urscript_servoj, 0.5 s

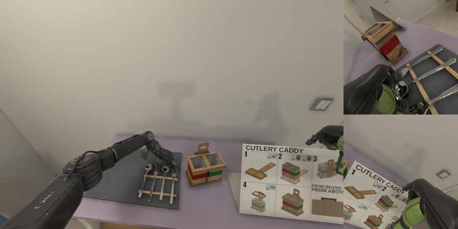R joints 116 96 -88 114 82 -84 26, 387 -474 329, 0 0 -100, 98 -17 0, 68, tips 15 -10 124, 15 102 125, 6 43 74, -10 41 66, -21 40 59. L joints 69 15 -85 47 115 -68 -73, 532 45 17, -13 1 -99, 8 100 -1, 32, tips 16 -15 108, 15 -79 109, 6 -44 75, -10 -40 66, -21 -39 60. Torso joints 458. Camera 113 0 631, 86 3 -51, 3 -100 0
servoj([2.0287, 1.6772, -1.5340, 1.9816, 1.4291, -1.4609, 0.4593]) # right
rq_move(74) # right
set_thumb([0.015, -0.010, 0.124]) # right
set_index([0.015, 0.102, 0.125]) # right
set_middle([0.006, 0.043, 0.074]) # right
set_ring([-0.010, 0.041, 0.066]) # right
set_little([-0.021, 0.040, 0.059]) # right
servoj([1.2067, 0.2705, -1.4922, 0.8228, 2.0103, -1.1809, -1.2664]) # left
rq_move(170) # left
set_thumb([0.016, -0.015, 0.108]) # left
set_index([0.015, -0.079, 0.109]) # left
set_middle([0.006, -0.044, 0.075]) # left
set_ring([-0.010, -0.040, 0.066]) # left
set_little([-0.021, -0.039, 0.060]) # left
set_torso([0.458])

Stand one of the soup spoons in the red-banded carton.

rq_move(73) # right
set_thumb([0.016, -0.010, 0.124]) # right
set_index([0.015, 0.103, 0.125]) # right
rq_move(229) # left
set_thumb([0.016, -0.019, 0.107]) # left
set_index([0.017, -0.068, 0.106]) # left
set_middle([0.006, -0.044, 0.073]) # left
set_ring([-0.010, -0.040, 0.065]) # left
set_little([-0.021, -0.039, 0.059]) # left
